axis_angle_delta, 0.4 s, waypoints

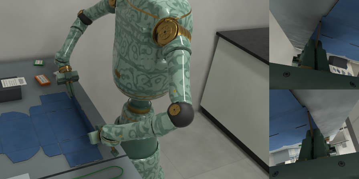R 313 -167 48, -3 78 -63, -100 3 9, 2. L 311 169 49, -2 -78 -62, 100 5 -9, 2. Base. Camera 731 1132 945, -44 -73 -52, -88 45 12

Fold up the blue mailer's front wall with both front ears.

right position: 1.3 0.1 -0.2; rotation: -0.13 0.90 -0.42 32.0; gripper: 0.0
left position: 1.3 -0.1 -0.1; rotation: 0.13 0.90 0.42 31.9; gripper: 0.0
base: 0.0 0.0 0.0
